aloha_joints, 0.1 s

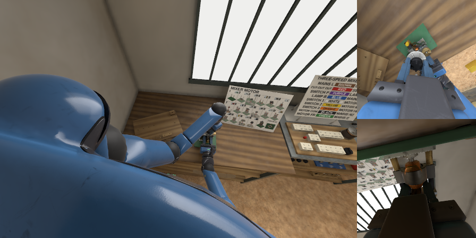R joints -37 3 51 -157 -37 -19, 519 51 92, 92 40 -3, -40 92 0, 32. L joints -20 20 85 0 -105 -6, 523 52 168, -1 0 -100, -44 -90 0, 32. Torso joints 830. Base. Head 30 58. Camera 90 34 922, 46 27 -85, 50 -87 0
[-0.351, 0.345, 1.488, 0.004, -1.840, -0.100, 0.34, -0.647, 0.060, 0.885, -2.737, -0.640, -0.327, 0.34, 0.830, 0.000, 0.000, 0.000, 0.523, 1.012]

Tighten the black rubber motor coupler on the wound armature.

[-0.353, 0.346, 1.486, 0.000, -1.840, -0.579, 0.00, -0.647, 0.059, 0.885, -2.739, -0.638, -0.329, 0.00, 0.830, 0.000, 0.000, 0.000, 0.523, 1.012]
